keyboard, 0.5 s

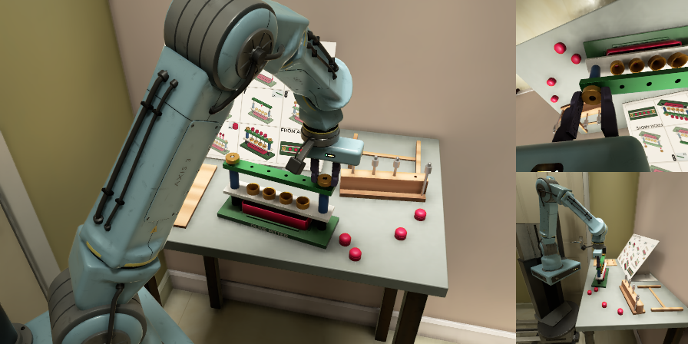R 97 586 730, 0 100 0, -94 0 34, 27. Base. Camera 736, -2 62 79, 100 3 0

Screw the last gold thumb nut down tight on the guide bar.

> d11 w8 e59 x9
